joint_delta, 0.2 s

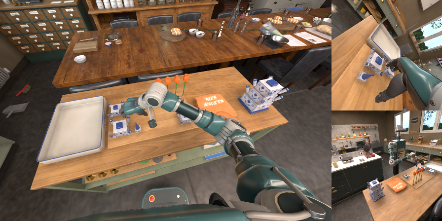R joints 47 21 -58 108 55 -67 -29, 475 122 137, 31 7 -95, -3 100 6, 92, tips 15 -7 124, 21 100 125, 4 100 125, -13 101 122, -28 99 105. Torso joints 770. Base. Camera 127 -8 642, 59 -4 -81, -7 -100 0

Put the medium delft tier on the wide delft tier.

R513428467440500516464499t500500500i500500500m500500500r500500500l500502500 B500500500
